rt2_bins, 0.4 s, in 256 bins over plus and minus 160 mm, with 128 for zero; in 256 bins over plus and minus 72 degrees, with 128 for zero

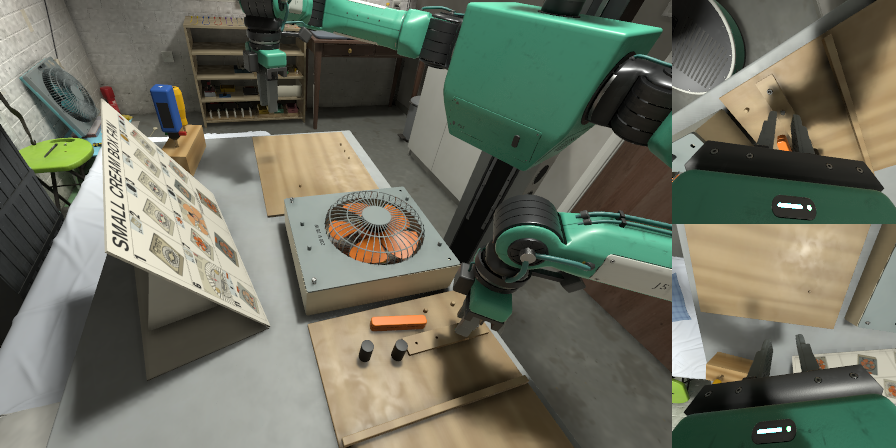R 559 -338 1015, 0 0 -100, 3 100 0, 35. L 515 269 855, 0 0 -100, 85 52 0, 22. Base. Camera 882 344 1302, -48 -57 -66, -81 59 8

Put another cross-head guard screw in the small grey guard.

0 128 128 128 128 128 128 175 128 128 127 128 128 128 205 128 128 128
